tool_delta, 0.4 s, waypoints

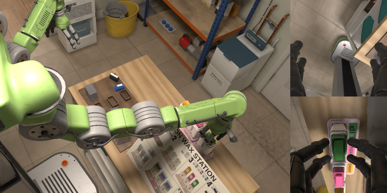R 375 979 494, -1 100 0, -88 -1 -47, 32, tips 19 -24 147, 18 24 146, -18 24 146, -18 -24 146. L -305 938 963, 0 100 0, 90 0 -43, 126, tips 18 74 147, 18 -74 147, -18 -74 147, -18 74 147. Base. Camera 1133, 8 82 57, 100 -10 0

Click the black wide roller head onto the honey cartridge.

R489505390500500499504t500499500i500502500m500502500r500499501 L500500500 B500500500
